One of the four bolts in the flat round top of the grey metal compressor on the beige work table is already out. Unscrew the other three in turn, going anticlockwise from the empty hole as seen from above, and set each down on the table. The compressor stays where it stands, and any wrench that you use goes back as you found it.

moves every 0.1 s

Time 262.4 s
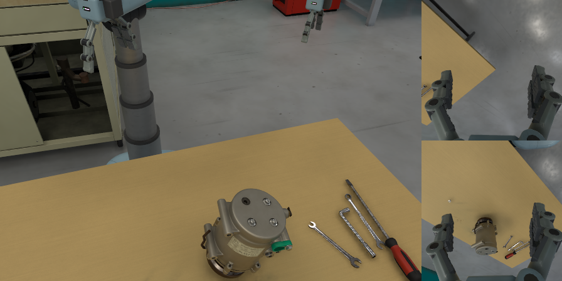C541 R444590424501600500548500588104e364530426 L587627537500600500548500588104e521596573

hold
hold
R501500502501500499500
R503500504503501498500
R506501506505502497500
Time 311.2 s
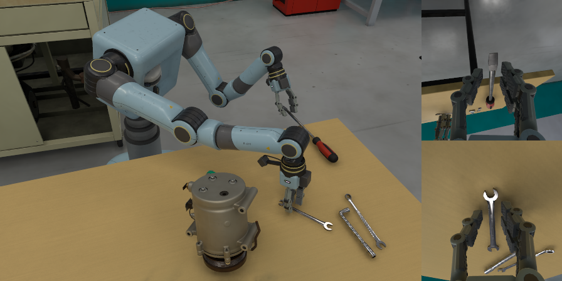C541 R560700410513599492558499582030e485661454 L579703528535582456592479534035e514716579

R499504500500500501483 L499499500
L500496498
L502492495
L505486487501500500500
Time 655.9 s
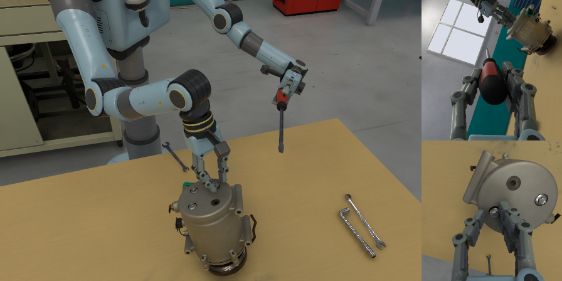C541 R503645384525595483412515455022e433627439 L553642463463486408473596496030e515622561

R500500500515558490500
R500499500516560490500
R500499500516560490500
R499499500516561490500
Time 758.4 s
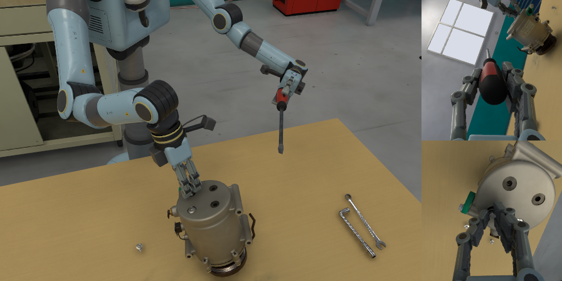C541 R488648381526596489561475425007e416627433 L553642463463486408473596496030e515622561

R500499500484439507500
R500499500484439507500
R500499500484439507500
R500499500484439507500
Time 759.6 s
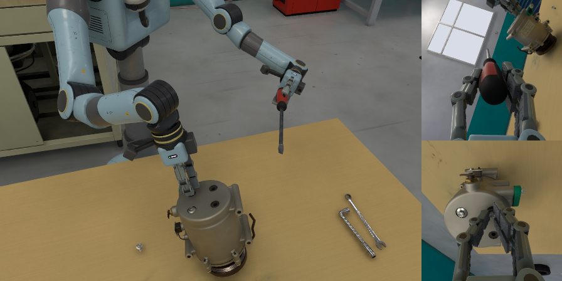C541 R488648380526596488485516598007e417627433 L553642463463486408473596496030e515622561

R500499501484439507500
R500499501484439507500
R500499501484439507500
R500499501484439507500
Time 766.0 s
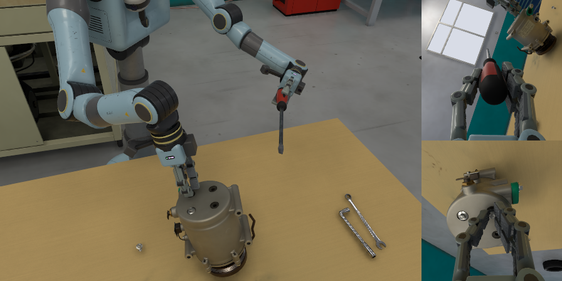C541 R487648380526596488508510599009e417627433 L553642463463486408473596496030e515622561

R501499501483439507500
R501499501483439507500
R500499501484439507500
R500499501484439507500
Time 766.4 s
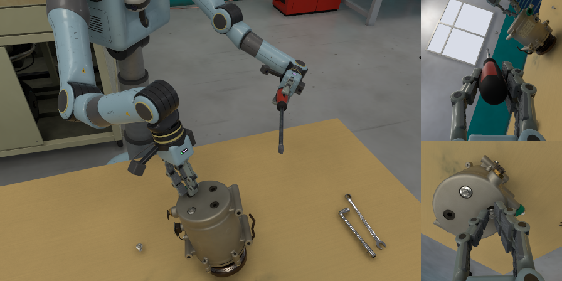C541 R488648380526596488425528560009e417627433 L553642463463486408473596496030e515622561

R500499501484439507500
R500499501484439507500
R500499501484439507500
R500499501485442507514
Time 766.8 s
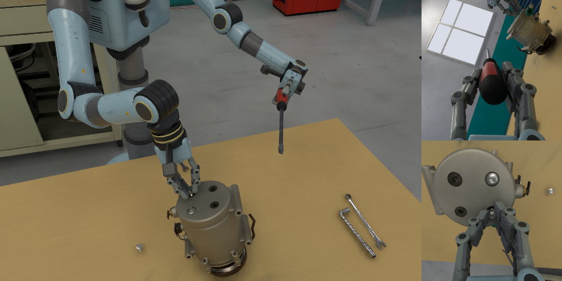C541 R488648380526596488405523478009e417627433 L553642463463486408473596496030e515622561

R500499501490462505500
R500499500496484502500
hold
R499499500501504499500
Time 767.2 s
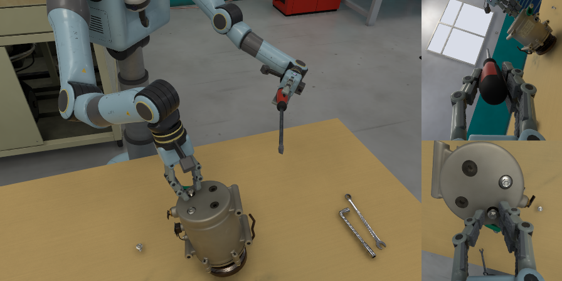C541 R488648380526596488413518455023e417627433 L553642463463486408473596496030e515622561

R499499501506523497500
R500499500512545495500
R500500500515558493500
R500500500516561493500
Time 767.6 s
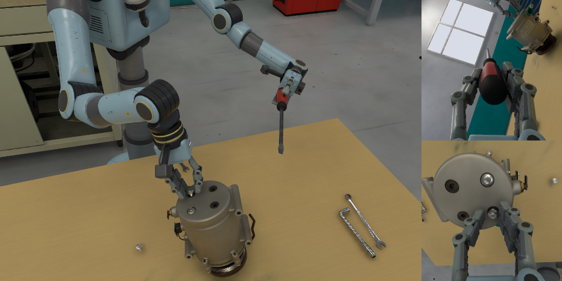C541 R488648380526596488405528516023e417627433 L553642463463486408473596496030e515622561

R499500500516561493500
R499499500516561493500
R499499500516561493500
R499499500516561493500
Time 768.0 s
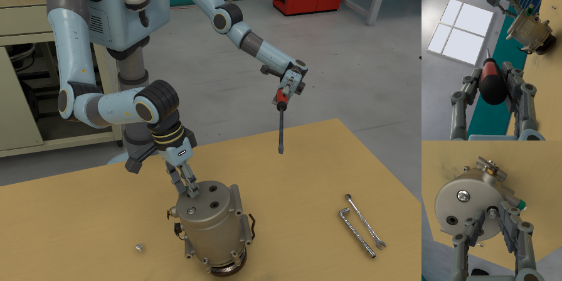C541 R488648380526596488453523585023e417627433 L553642463463486408473596496030e515622561

R499499500516561493500
R499500501516561493500
R499500501516561493500
R499499501516561493500
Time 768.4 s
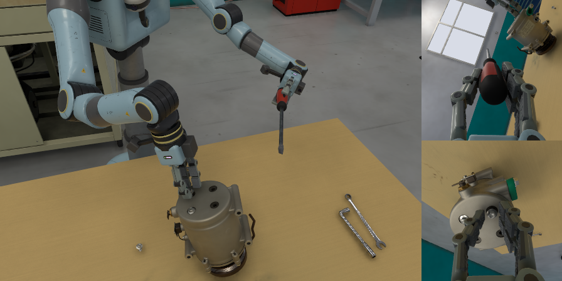C541 R488648380526596488524505597023e417627433 L553642463463486408473596496030e515622561

R499499500516561493500
R499499500516561493500
R499500501516561493500
R499499501516561493500
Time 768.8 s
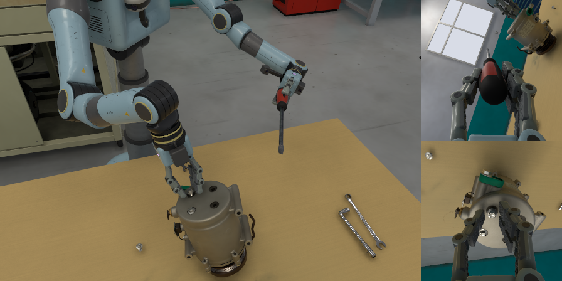C541 R487648380526596488591480535023e417627433 L553642463463486408473596496030e515622561

R500499501516561493500
R500499501515561492500
R500500502515561492500
R499500501516561493500
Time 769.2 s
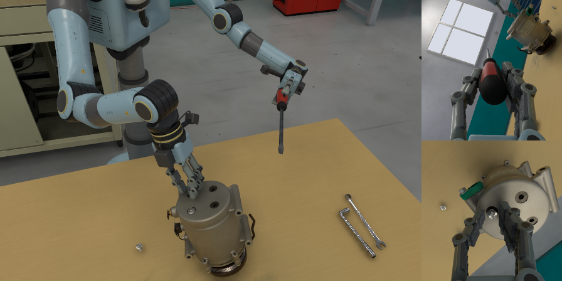C541 R487648380526596488588471462023e416627433 L553642463463486408473596496030e515622561

R500499501517561493500
R500499501516561493500
R500499501516561493500
R500499500515557493500
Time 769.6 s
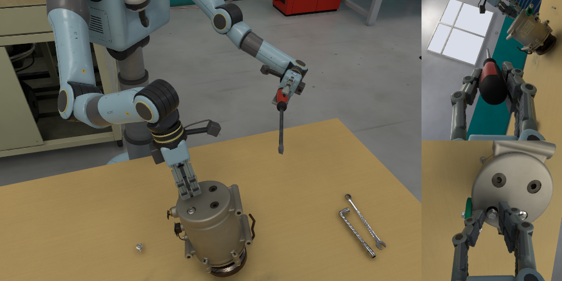C541 R488648380526596489515484402023e417627433 L553642463463486408473596496030e515622561

R500499500510538495500
hold
hold
hold
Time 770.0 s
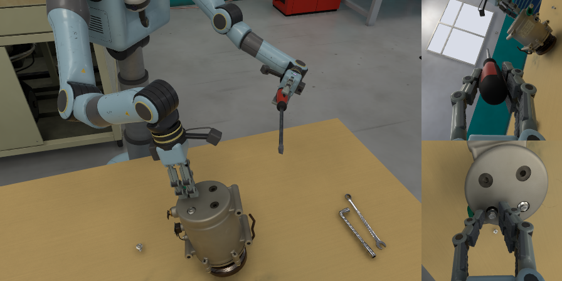C541 R488648380526596488492490401023e417627433 L553642463463486408473596496030e515622561

R500502501502511499500
R501504500505521498487
R501504500504518498500
R501501500
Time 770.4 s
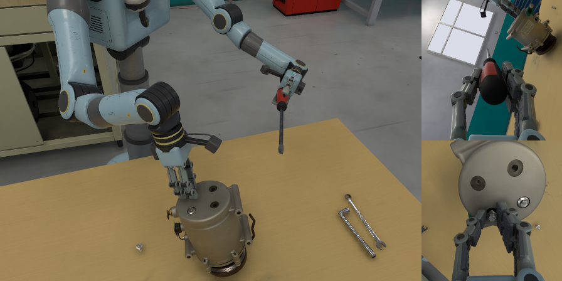C541 R488649380526596488472495404015e417627434 L553642463463486408473596496030e515622561

hold
R500499501499496500500
R499499500494477502500
R499499500489455505500
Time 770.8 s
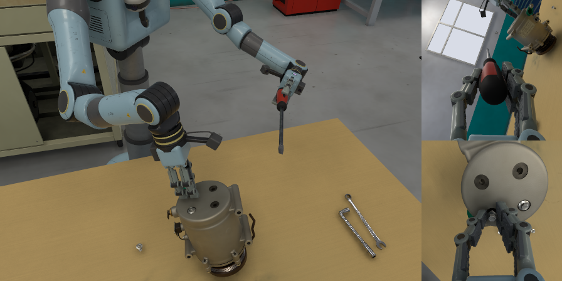C541 R488649380526596488491490401015e417628434 L553642463463486408473596496030e515622561

R499499500485442507500
R499499501484439508500
R499499501484439507500
R499499501484439507500
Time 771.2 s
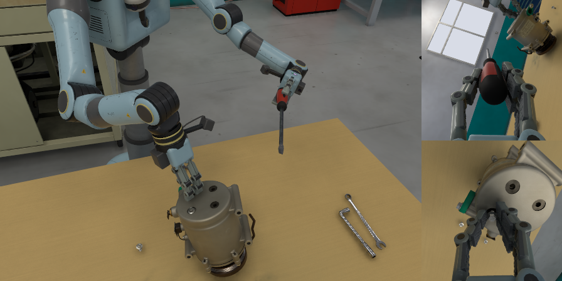C541 R488649380526596488560474424014e417628433 L553642463463486408473596496030e515622561

R499499500484439507500
R499499500484439508500
R500499500484440508500
R500498500484440507500
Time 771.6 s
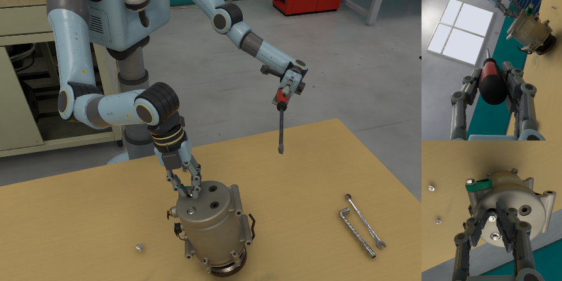C541 R488649380526596488596475510014e417627433 L553642463463486408473596496030e515622561

R500498500484439507500
R500498500484439507500
R500498500484439508500
R501498500484439507500
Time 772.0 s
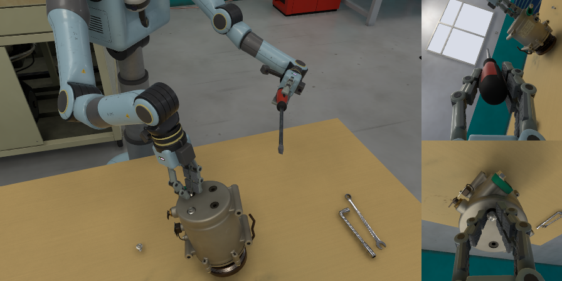C541 R488649380526596488557495582014e417627433 L553642463463486408473596496030e515622561

R501498500484439507500
R501498500484439507500
R500499501484439507500
R501499501484439507500
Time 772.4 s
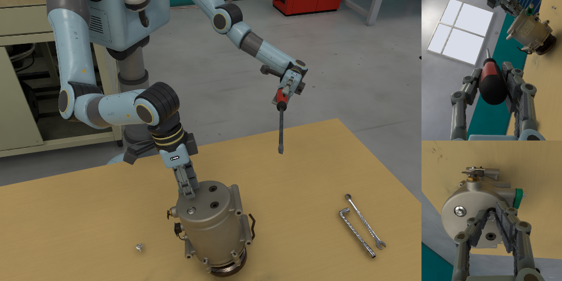C541 R488649380526596488477518596014e417627433 L553642463463486408473596496030e515622561

R501499501484440507500
R501499500484440507500
R500499501484439507500
R500499501484439507500
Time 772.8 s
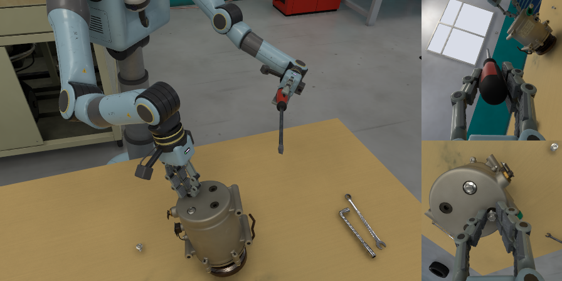C541 R488649380525596488413528541014e417627433 L553642463463486408473596496030e515622561

R500499501484439507500
R500499501484439507500
R500499501484439507500
R500499501485443506500
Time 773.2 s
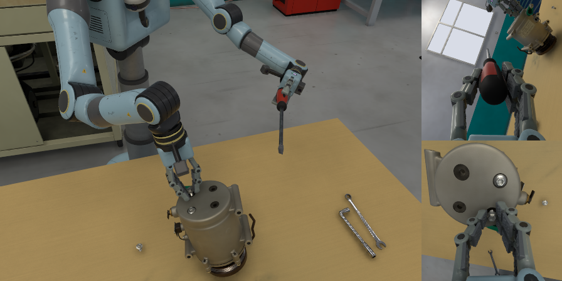C541 R488649380526596488411518458014e417627433 L553642463463486408473596496030e515622561

R500497501490462504500
R499496501
hold
hold
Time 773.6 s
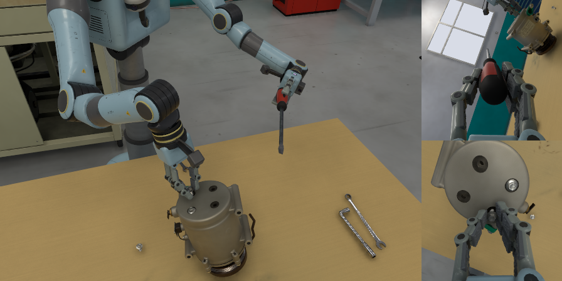C541 R488648380526596488423513437014e417627433 L553642463463486408473596496030e515622561

hold
hold
R499495501
R498490501
R496485502
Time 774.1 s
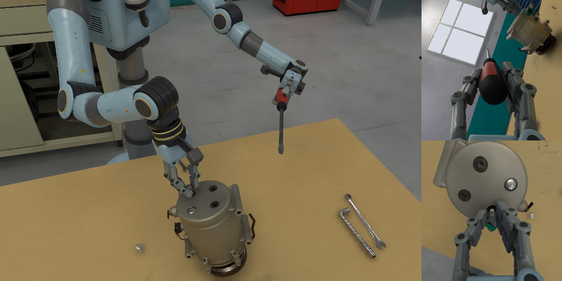C541 R488646380526596488423513438014e417627433 L553642463463486408473596496030e515622561

R495485502
R497490502
hold
R499499501
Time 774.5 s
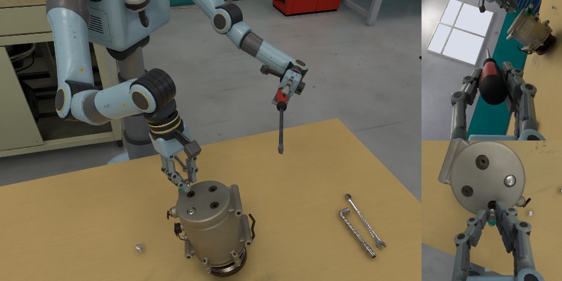C541 R487642381526596488423513438014e416625432 L553642463463486408473596496030e515622561

R499499500
hold
hold
R494499500501508500500
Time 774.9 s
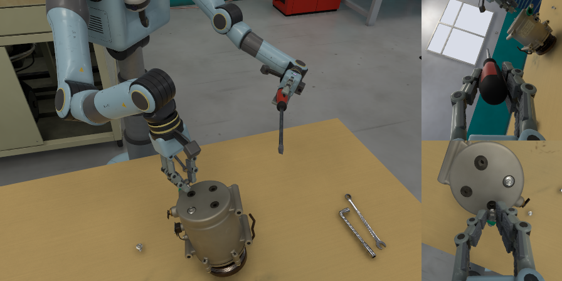C541 R486642381526596488423513438014e416625432 L553642463463486408473596496030e515622561

R488499499503517500500
R479499498504528500500
R474499497505536500500
R470501497505541500500
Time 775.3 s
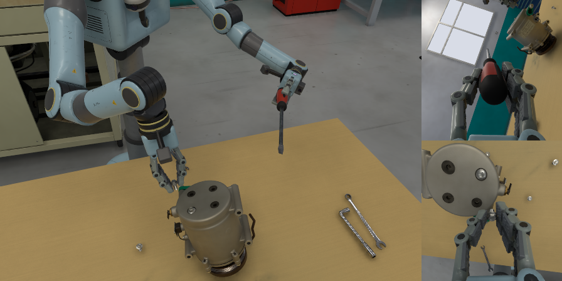C541 R478642380520597484405516475014e410625431 L553642463463486408473596496030e515622561

R469503496506541499500
R467509495506541499500
R465513492507541499500
R464517491507542499500
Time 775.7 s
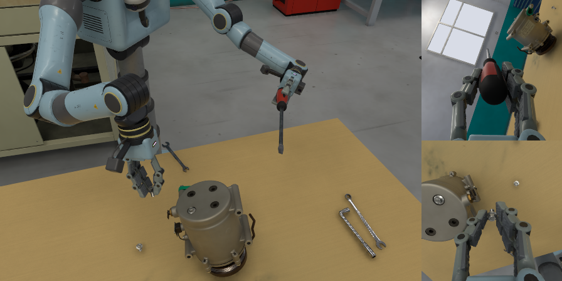C541 R465646378513598483407517532014e399624429 L553642463463486408473596496030e515622561

R464518491507542498500
R465519491506541498500
R466519492506541499500
R471522493506541499500
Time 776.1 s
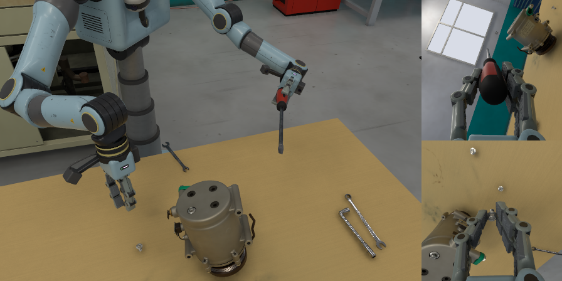C541 R451654374506599487439514578014e387619428 L553642463463486408473596496030e515622561

R476527494506542498500
R479533494506542498500
R480536496506542499500
R481539497505541500500
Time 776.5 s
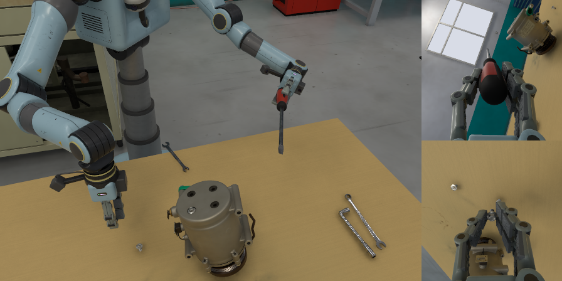C541 R443668372503600494493507600014e383620429 L553642463463486408473596496030e515622561

R482542498505540500500
R487547498504536500500
R492549500503531501500
R497542502502522501500
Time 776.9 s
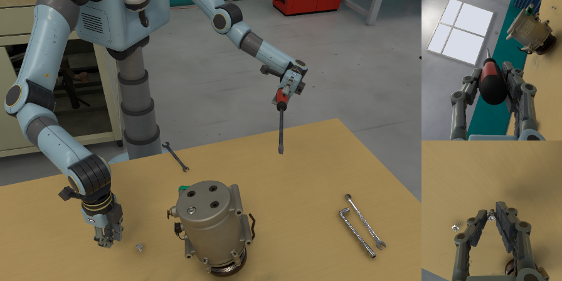C541 R439687371501600499539501592014e386626432 L553642463463486408473596496030e515622561

R499530503501515501500
R500515502
R500505501500503501500
hold
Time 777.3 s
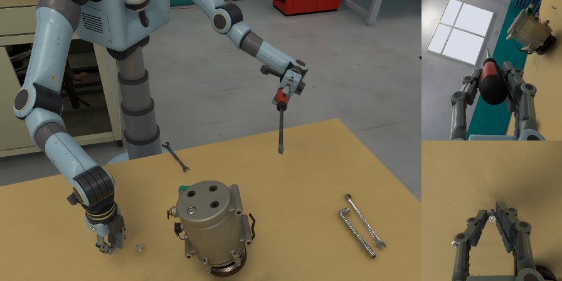C541 R438693371500600500548500588014e389630434 L553642463463486408473596496030e515622561

R500499500500500500500
hold
R499503501501500501500
R499510501502500503500
R500515501502499504500
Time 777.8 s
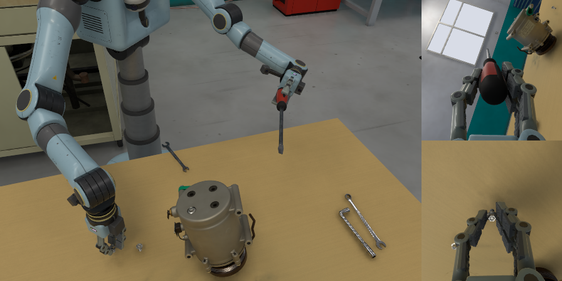C541 R438695371498600501548500588014e391630434 L553642463463486408473596496030e515622561

R500514501
R500509501500500501500
R499505500
R500503500
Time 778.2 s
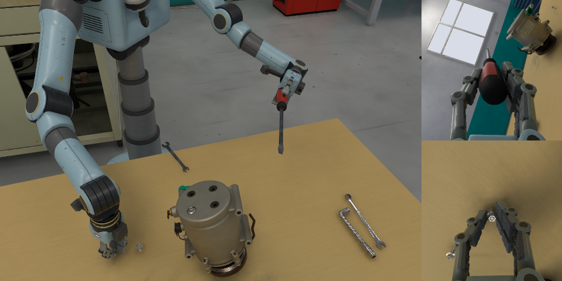C541 R438699372496600502548500588014e395632435 L553642463463486408473596496030e515622561

hold
hold
hold
hold
R499500501500500500513
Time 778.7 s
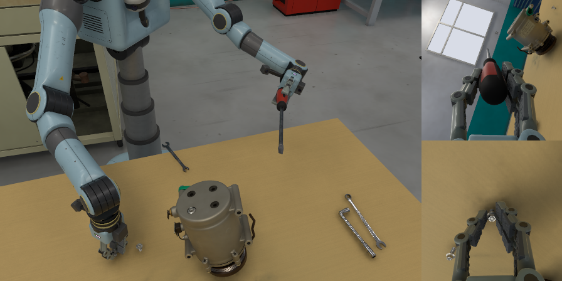C541 R438699371496600502548500588014e395632435 L553642463463486408473596496030e515622561

hold
hold
R500499500
R500497500
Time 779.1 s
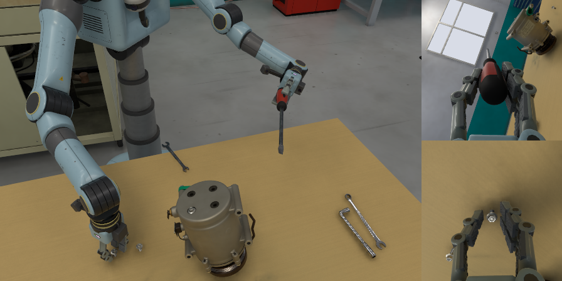C541 R438700372496600502548500588027e395632435 L553642463463486408473596496030e515622561

R500486500
R500475500
R500478500
hold
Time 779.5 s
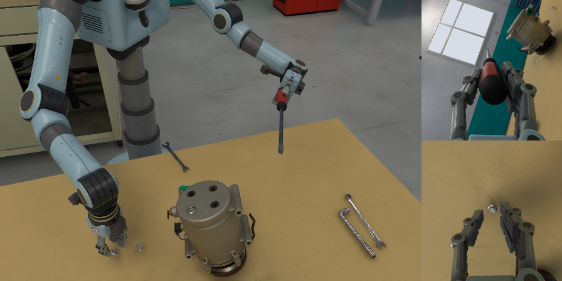C541 R438693371496600502548500588027e392630434 L553642463463486408473596496030e515622561

hold
hold
hold
R499487498498507499500
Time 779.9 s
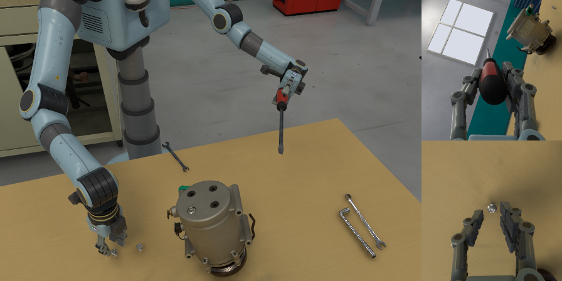C541 R438693372496600502548500588027e392630434 L553642463463486408473596496030e515622561

R500473496497515497500
R501455497495525496500
R505445500495532495500
R512443501494540494500
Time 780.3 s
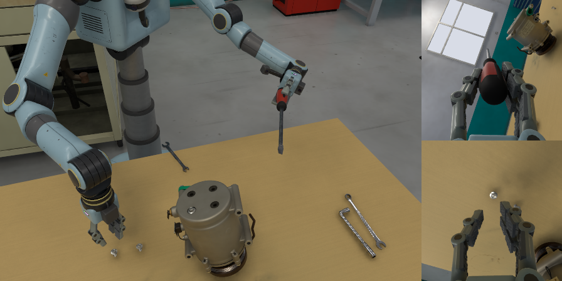C541 R439678371500600497572502569027e384624431 L553642463463486408473596496030e515622561

R519447502495545493496
R522452502496548493500
R522455501496549492500
R524460500497549490500
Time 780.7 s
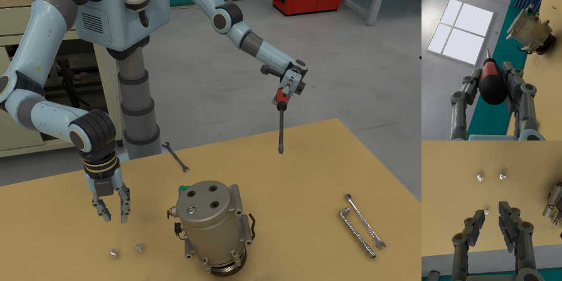C541 R447658371505599488599496513023e383618427 L553642463463486408473596496030e515622561

R527466500498549488500
R532473499501549487500
R537478498504550486500
R541480497506549485500
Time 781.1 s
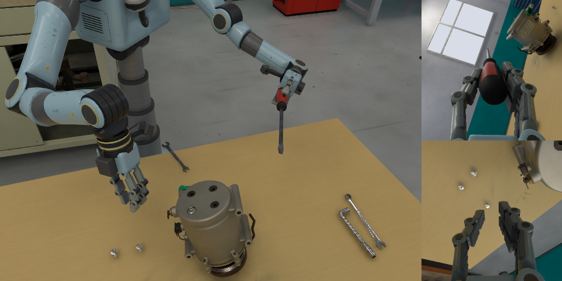C541 R457647371511598483588482456023e393619427 L553642463463486408473596496030e515622561

R544482497507548485500
R548488496510547485500
R551495495513545485500
R546500497513537488500
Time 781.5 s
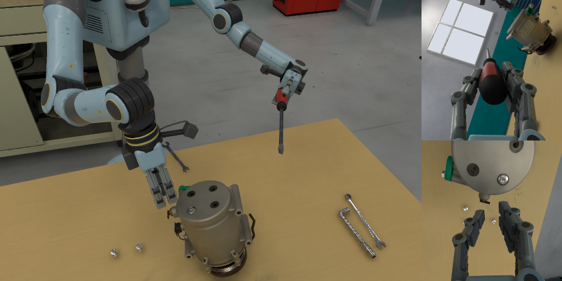C541 R478641369523596486530480407023e413620428 L553642463463486408473596496030e515622561

R536503499511527492500
R521507500506515496500
R510510500
hold
